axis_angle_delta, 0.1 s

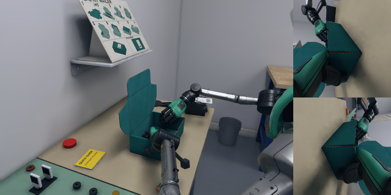R 602 -90 32, 59 32 -74, -40 91 8, 6, tips 16 34 124, 22 55 126, 4 56 125, -13 56 121, -27 56 109. L 522 132 30, 66 14 -74, -28 96 -7, 5, tips 15 -34 124, 21 -54 125, 3 -54 125, -13 -54 122, -28 -55 109. Base. Camera 66 636 521, 63 -69 -37, -74 -68 1

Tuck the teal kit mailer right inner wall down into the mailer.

right position: 0.2 -0.3 -0.1; rotation: 0.66 -0.64 0.39 1.1; gripper: 0.8; thumb: 0.0 -0.1 0.0; index: 0.0 0.2 0.0; middle: 0.0 0.1 0.0; ring: 0.0 0.2 0.0; little: 0.0 0.2 0.0
left position: 0.1 0.1 -0.5; rotation: 0.12 -0.98 -0.13 0.9; gripper: 0.0; thumb: 0.1 -1.5 -0.4; index: -0.1 0.6 -0.2; middle: 0.1 0.3 -0.1; ring: 0.1 0.4 -0.2; little: 0.0 0.2 -0.1
base: 0.0 0.0 0.0
